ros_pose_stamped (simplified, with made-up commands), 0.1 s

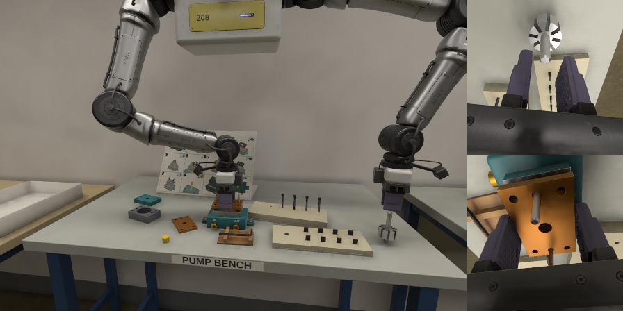R 90 -4 937, 1 0 -100, -100 2 -1, 58. L 155 449 976, 0 0 -100, 96 -29 0, 28. Base. Camera 817 111 1240, -97 -13 -21, -13 99 -1
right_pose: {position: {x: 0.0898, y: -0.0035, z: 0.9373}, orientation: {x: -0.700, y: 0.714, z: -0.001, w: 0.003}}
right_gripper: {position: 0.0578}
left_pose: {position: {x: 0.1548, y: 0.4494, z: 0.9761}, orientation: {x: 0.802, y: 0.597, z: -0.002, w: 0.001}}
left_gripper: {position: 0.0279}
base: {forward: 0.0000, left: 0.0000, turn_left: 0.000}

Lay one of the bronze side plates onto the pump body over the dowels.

right_pose: {position: {x: 0.0908, y: -0.0032, z: 0.9313}, orientation: {x: -0.700, y: 0.714, z: -0.001, w: 0.003}}
right_gripper: {position: 0.0478}
left_pose: {position: {x: 0.1549, y: 0.4493, z: 0.9761}, orientation: {x: 0.802, y: 0.597, z: -0.002, w: 0.001}}
base: {forward: 0.0000, left: 0.0001, turn_left: 0.000}
